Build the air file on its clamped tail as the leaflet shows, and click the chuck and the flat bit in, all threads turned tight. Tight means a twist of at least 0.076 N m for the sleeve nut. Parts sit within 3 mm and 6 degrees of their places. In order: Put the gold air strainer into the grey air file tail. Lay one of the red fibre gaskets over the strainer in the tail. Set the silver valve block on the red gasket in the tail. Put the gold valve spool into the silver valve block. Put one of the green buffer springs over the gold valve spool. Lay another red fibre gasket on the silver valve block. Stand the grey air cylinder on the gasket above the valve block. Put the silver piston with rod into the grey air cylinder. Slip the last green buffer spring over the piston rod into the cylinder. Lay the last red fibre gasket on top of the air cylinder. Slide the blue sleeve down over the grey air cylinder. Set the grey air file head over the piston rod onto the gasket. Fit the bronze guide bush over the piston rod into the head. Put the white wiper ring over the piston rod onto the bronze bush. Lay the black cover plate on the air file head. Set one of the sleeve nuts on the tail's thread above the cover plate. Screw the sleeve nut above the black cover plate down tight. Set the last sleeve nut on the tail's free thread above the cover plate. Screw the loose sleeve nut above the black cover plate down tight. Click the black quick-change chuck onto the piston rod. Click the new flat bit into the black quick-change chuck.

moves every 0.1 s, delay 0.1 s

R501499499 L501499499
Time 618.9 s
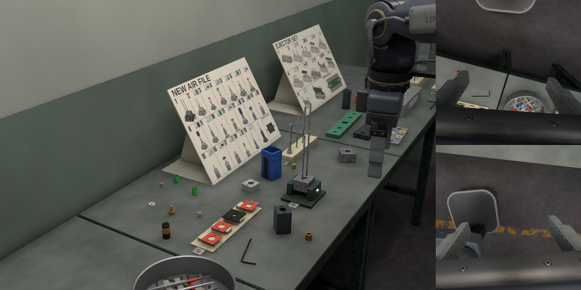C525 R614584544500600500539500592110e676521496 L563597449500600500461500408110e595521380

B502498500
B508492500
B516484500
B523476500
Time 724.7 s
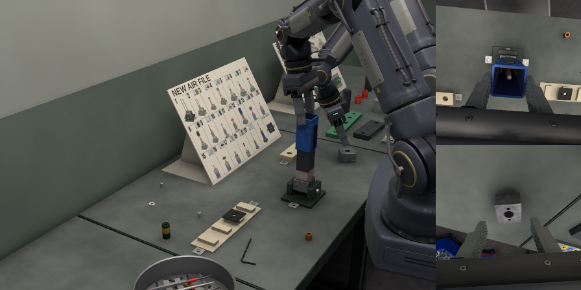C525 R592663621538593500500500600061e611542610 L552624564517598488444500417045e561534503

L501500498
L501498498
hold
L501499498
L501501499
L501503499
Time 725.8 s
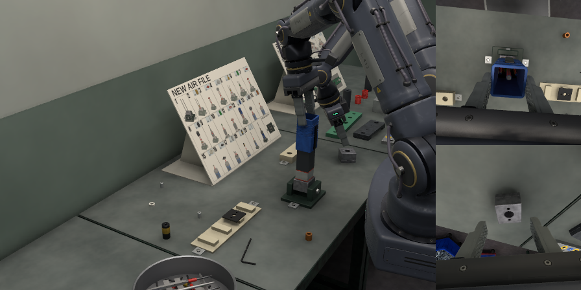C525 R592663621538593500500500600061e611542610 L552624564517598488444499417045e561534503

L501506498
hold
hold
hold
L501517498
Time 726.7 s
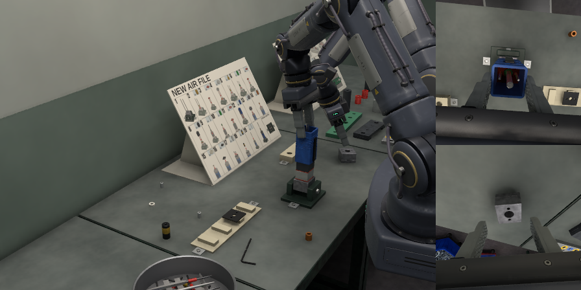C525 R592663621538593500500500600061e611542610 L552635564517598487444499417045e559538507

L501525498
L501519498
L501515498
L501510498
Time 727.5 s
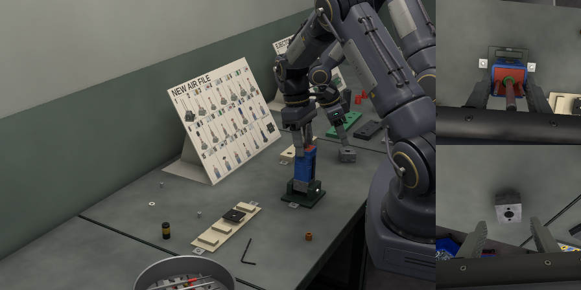C525 R592662621538593500500500600061e610542611 L552646564518598488444500417045e557542510

R498496500
R503506499
R504507499
hold
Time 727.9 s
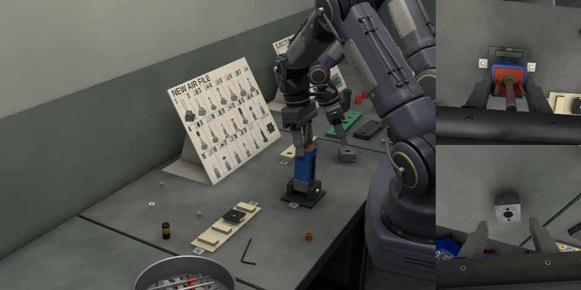C525 R591662621538593499500500600058e611542610 L552646564517598488444500417045e558541510

hold
L499498499
L493488503
L485480505501499500500
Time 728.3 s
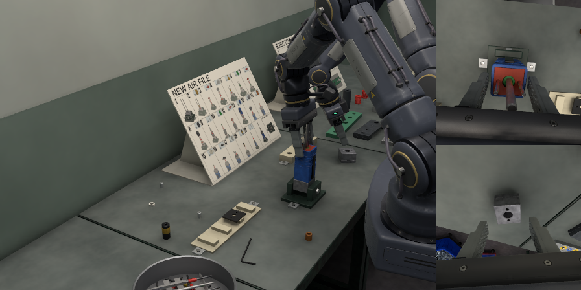C525 R591663621538593500500500600058e610542610 L552645565517598488444499417055e558541510

L476482495500496499500
L469489482499493497475
L470498470498491496500
L476506462498489496500
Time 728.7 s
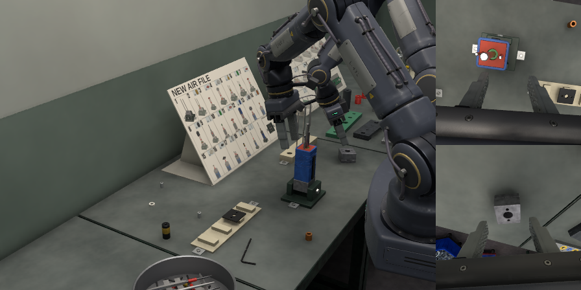C525 R591663621538593500500500600058e610542610 L540639561521597489451500413055e554541506

L486513456498488495500
L497516455498488495500
L505518454498488495500
L510519456498489495500
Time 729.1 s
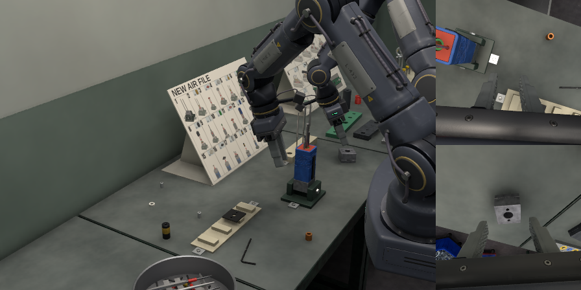C525 R591663621538593500500500600058e610542610 L535645543530595490467500406030e547539497

L512521456499489495500
L512520457499489495500
L513521457499488495500
L513522460499489496500
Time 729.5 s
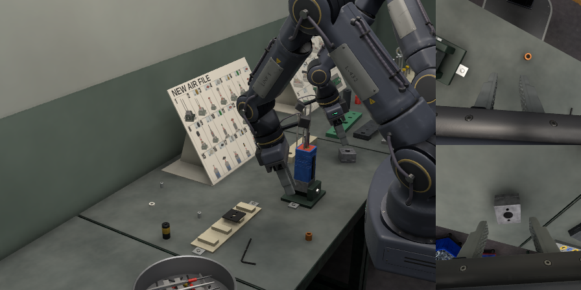C525 R591663621538593500500500600058e610542611 L539654524538592494484500401030e543538488

L513522473500493497500
L511520487500497499500
L507513495
hold
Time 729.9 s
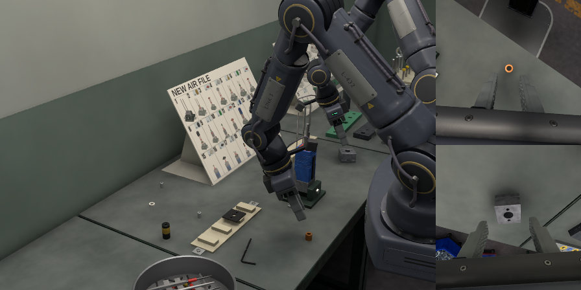C525 R591663621538593500500500600058e610542611 L544663514542591497493500400030e538540485

L501500499500500500500
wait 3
L500500500
R500499498
L500500499
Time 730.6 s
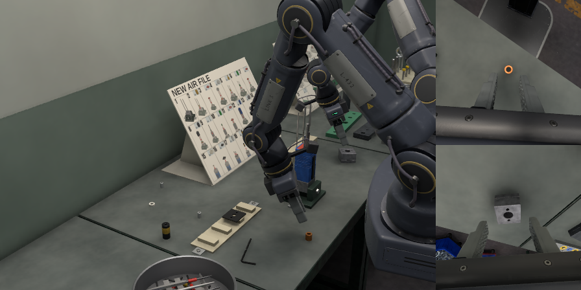C525 R591663621538593500500500600058e610542611 L544664514542591497493500400030e537541485

L500500499
hold
hold
R504509500
R508518500
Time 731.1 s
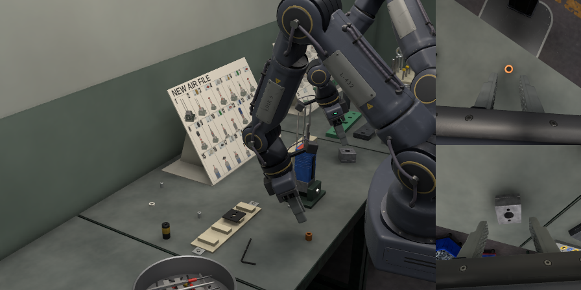C525 R591663621538593500500500600058e610542610 L544664514542591497493500400030e537541485

R511523499
R511523499
R508519500
R506512500
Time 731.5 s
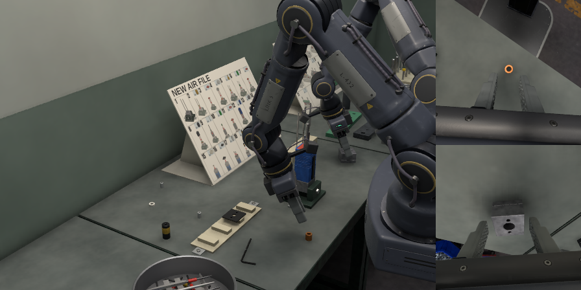C525 R595673621538593499500500600058e607547614 L544664514542591497493500400030e537541485

R503505499
hold
hold
R500499499500500500479
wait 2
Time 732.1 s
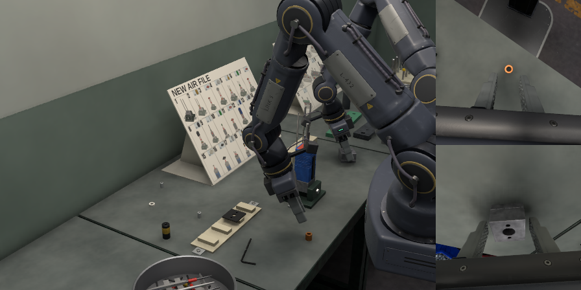C525 R596675621538593499500500600058e606549615 L544664514542591497493500400030e537541485

hold
hold
hold
hold
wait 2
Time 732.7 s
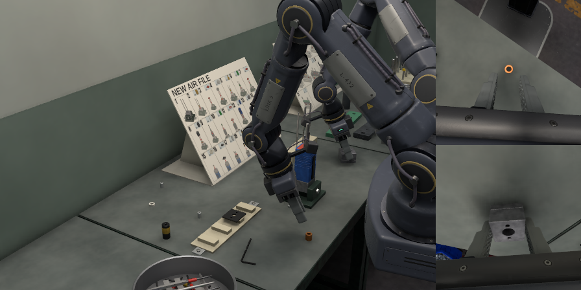C525 R596675621538593500500500600044e606549615 L544664514542591497493500400030e537541485

hold
hold
R501499499500500500490
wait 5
R500485499
R500470498500502500500
R496466492500508500500
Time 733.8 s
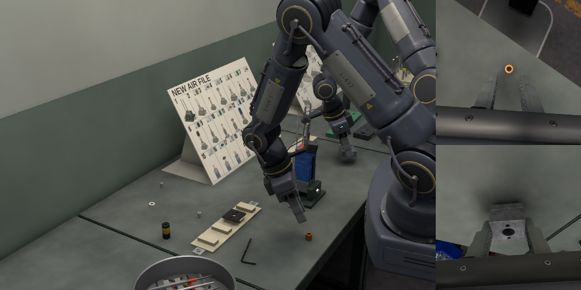C525 R596671621538593499501500600044e607548615 L544664514542591497493500400030e537541485

R492469485500514500500
R490474482500517500500
R489477481500518500500
R489478480500518500500
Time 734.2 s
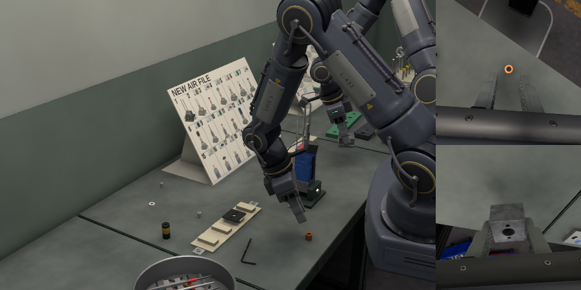C525 R592659615537593492522500598044e612540608 L544664514542591497493500400030e537541485

R489478480500519500500
R489479480500519500500
R488479481500518500500
R488479481500518500500
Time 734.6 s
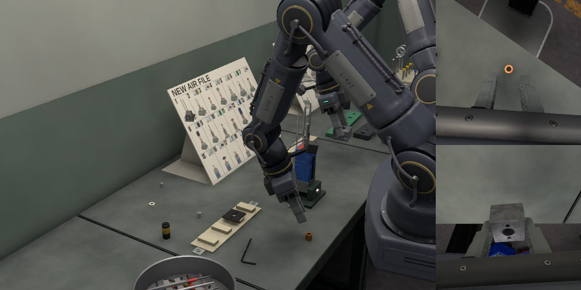C525 R587650607533593482548500588044e615535604 L544664514542591497493500400030e537541485

R488478481500518500500
R489478481500518500500
R489478481500518500500
R488478481499519500500
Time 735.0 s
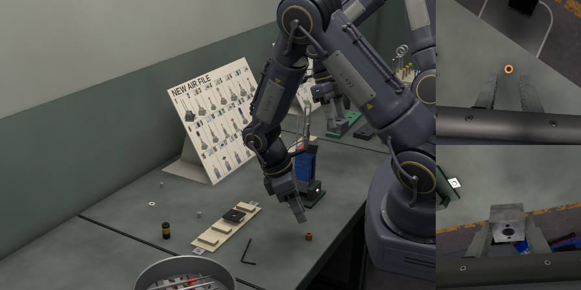C525 R581640599527593474571500571044e618531599 L544664514542591497493500400030e537541485

R488478481499519500500
R488479482500518500500
R488478481500519500500
R488478481500518500500
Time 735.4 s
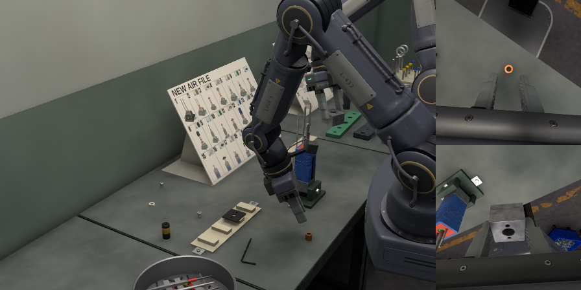C525 R575631591518593467588500548044e623528594 L544664514542591497493500400030e537541485

R488478481500519500500
R488479482500518500500
R488478482499518500500
R487480482499518500500
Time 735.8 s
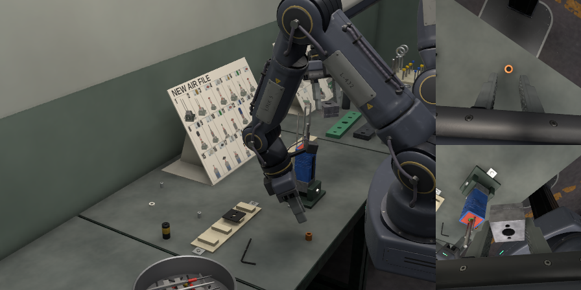C525 R569622584509593463598500522044e627525589 L544664514542591497493500400030e537541485

R487482482500519500500
R488485483500519500500
R488488482500518501500
R488492482500518501500
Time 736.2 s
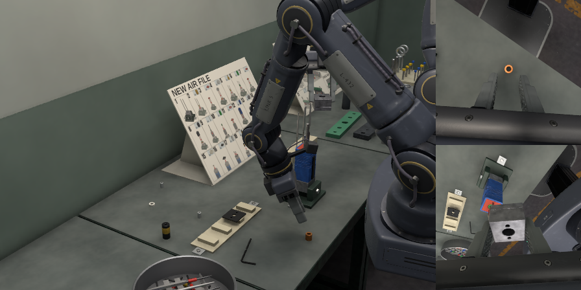C525 R563615577498593462600500493044e632523586 L544664514542591497493500400030e537541485

R488494482500519500500
R488497483500518500500
R488499483500518500500
R488499483500519500500
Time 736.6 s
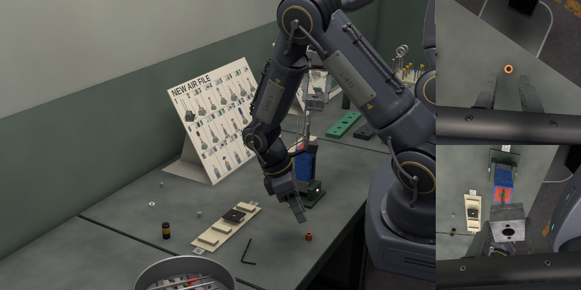C525 R557613569487593464594500466044e634523584 L544664514542591497493500400030e537541485

R489500484500518500500
R493509489500512500500
R496517493500507500500
R498513497
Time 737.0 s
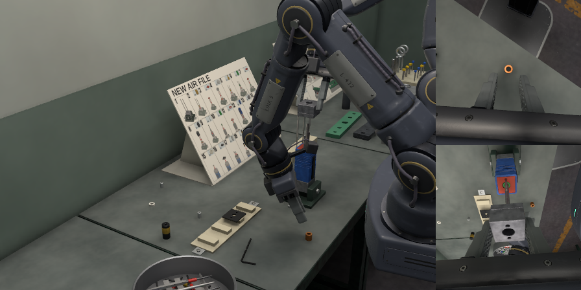C525 R553616564480593468584500446044e633522584 L544664514542591497493500400030e537541485

R500504499500501501500
hold
hold
R502501499
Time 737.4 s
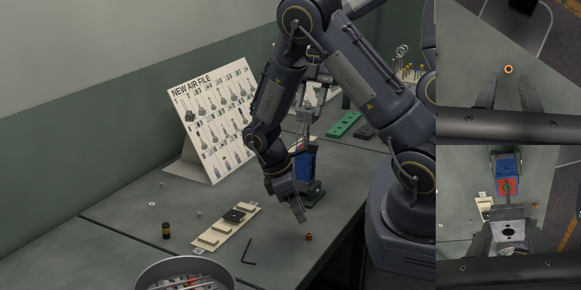C525 R552619563479593469583500444044e631523584 L544664514542591497493500400030e537541485

R502504498
R502507499
R501509499
R501513500
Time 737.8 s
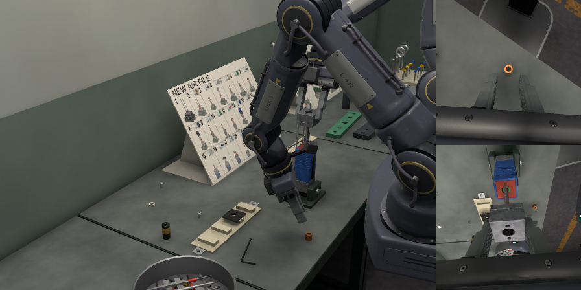C525 R552621563479593468583500444044e630523585 L544664514542591497493500400030e537541485

R501518500
R501516500
R501510500
R501504500
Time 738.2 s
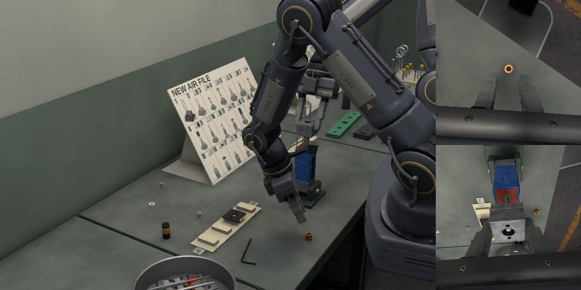C525 R552628563479593468583500444044e625524587 L544664514542591497493500400030e537541485

hold
hold
R501499499
R501501499e498502504 L501501499
R501510499 L505508499
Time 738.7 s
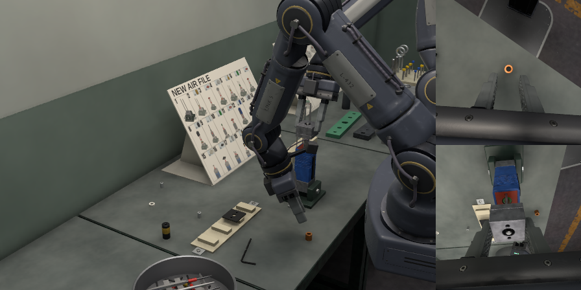C525 R552629563479593469583500444044e624524587 L544664514542591497493500400030e537541485

R501519499 L510516498
R501520499 L512522499
R501514499500500500510 L512523499
R501507500500500500509 L510519499
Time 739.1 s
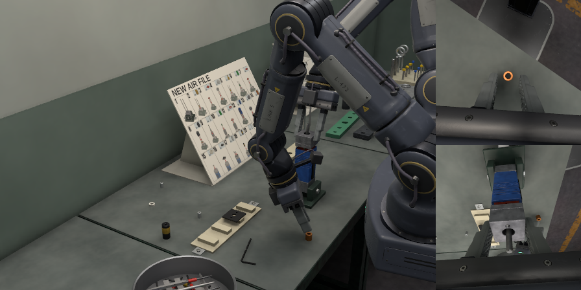C525 R552637563479593469583500444044e620526590 L548672514542591497493500400030e534545488

R501502500 L507511499
L504505499
hold
hold
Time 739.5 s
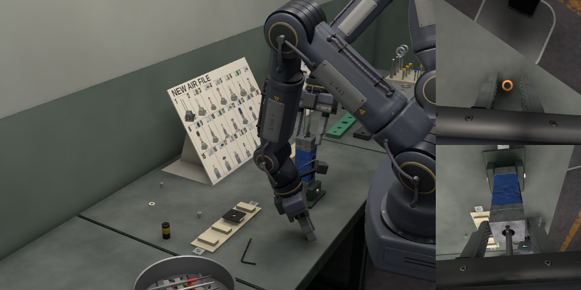C525 R552638564479593468583500444053e618526591 L550676513542591497493500400030e532549491

L500499500500500500481
L500500500
hold
hold
R501499499
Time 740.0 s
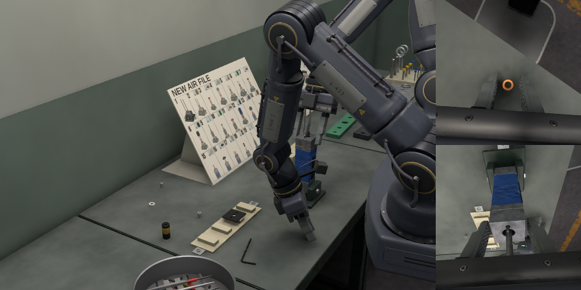C525 R552638563479593468583500444053e618527591 L550677513542591497493500400025e532549492

hold
hold
hold
L501499499500500500495
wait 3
R507492509 L501484500
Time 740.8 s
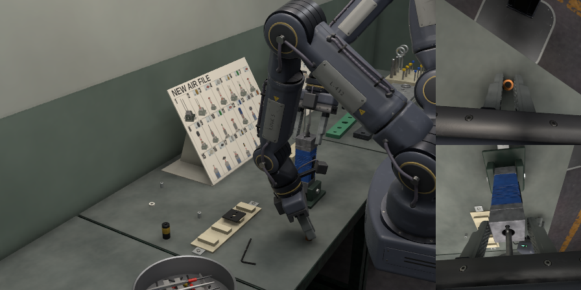C525 R552638563479593468583500444053e618526591 L550676513542591497493500400015e532549491

R512486519 L501468502500498500500
R513485525500496500500 L502459512500493500500
R509488526501492499500 L502456523500487500500
R502495524501488499500 L502455530500483500500
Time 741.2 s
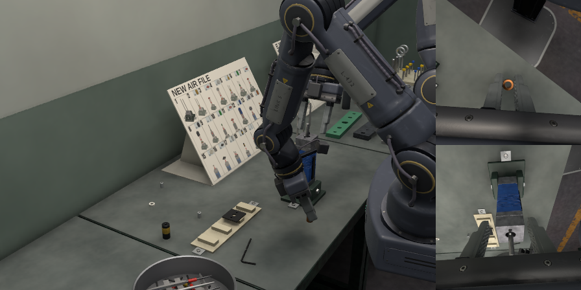C525 R557633572480593468585500448053e625525590 L550663517542591500501500400015e538540487

R496501521501485499500 L502454533500481499500
R494504519501483499500 L502455533500481499500
R493504518502483500500 L502456533501481500500
R494503518502483500500 L502456532501481500500
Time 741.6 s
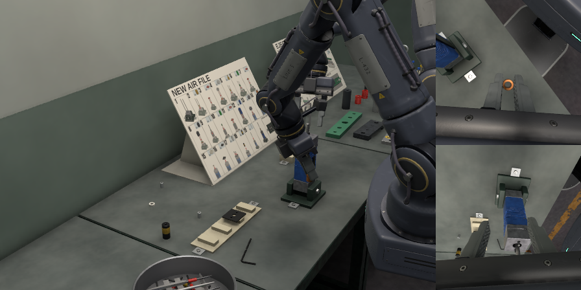C525 R555633581489593465595499469053e622527593 L551643531541591511528499404015e550530482

R494503518502483500500 L502455532500481500500
R493504518501483500500 L501458532500481500500
R493504519501483500500 L501460533500480500500
R494504519502484500500 L501467533500480500500
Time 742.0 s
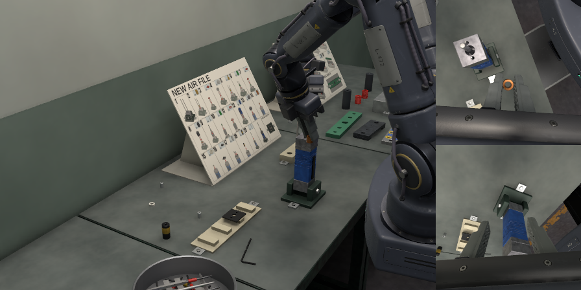C525 R553635590498594465600500495053e615531598 L552624546535591523555500416015e561524478

R494503518502484500500 L502473533501481500500
R494502515501486501500 L501485531501481500500
R496501511501490501500 L501495530500482500500
R499501506501495500500 L501508522500487500500
